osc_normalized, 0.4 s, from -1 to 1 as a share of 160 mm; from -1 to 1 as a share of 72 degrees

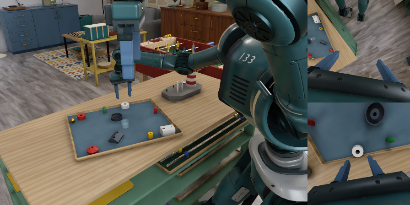R 531 -492 68, -1 -1 -100, 90 43 -1, 52. L 383 163 452, 0 0 -100, 0 100 0, 110. Base. Camera 308 679 622, 6 -89 -45, -100 -6 -1

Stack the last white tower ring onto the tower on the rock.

[-0.031, 0.071, -0.150, 0.000, 0.000, 0.000, 0.06, 0.000, 0.000, 0.000, 0.000, 0.000, 0.000, -1.00, 0.000, 0.000, 0.000]
